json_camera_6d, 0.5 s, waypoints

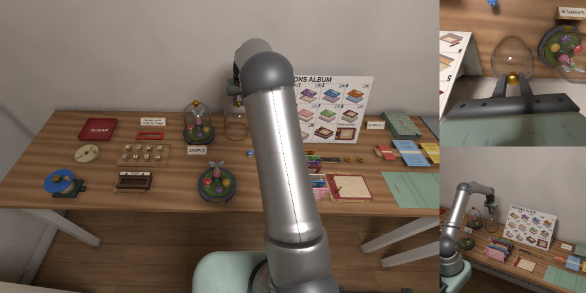R 81 -186 890, -2 48 88, -99 8 -7, 25. Base. Head 0 52. Camera 767, 0 -62 -78
{"arm": {"position": [0.081, -0.186, 0.890], "rotation": [0.105, 0.872, -0.477, -0.994, 0.083, -0.068], "gripper": 0.025}, "base": [0.000, 0.000, 0.000], "head": [0.000, 0.900]}

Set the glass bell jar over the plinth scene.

{"arm": {"position": [0.065, -0.191, 0.797], "rotation": [0.098, 0.870, -0.484, -0.995, 0.079, -0.059], "gripper": 0.015}, "base": [0.000, 0.000, 0.000], "head": [-0.002, 0.900]}
